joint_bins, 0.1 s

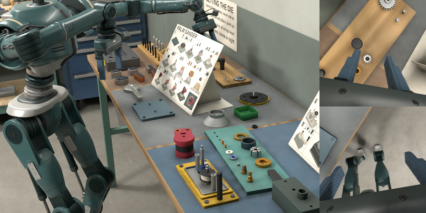R joints 106 41 -87 113 -74 97 -107, 392 -139 263, 0 0 -100, 0 -100 0, 110. L joints 71 73 -68 51 -76 71 -51, 511 616 138, 42 -18 -89, -41 -91 0, 44. Torso joints 443. Base. Camera 1248 -1614 832, -39 84 -39, 92 39 -6

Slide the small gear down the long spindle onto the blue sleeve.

128 128 128 128 128 128 128 255 119 126 128 125 133 120 123 102 128 128 128 128
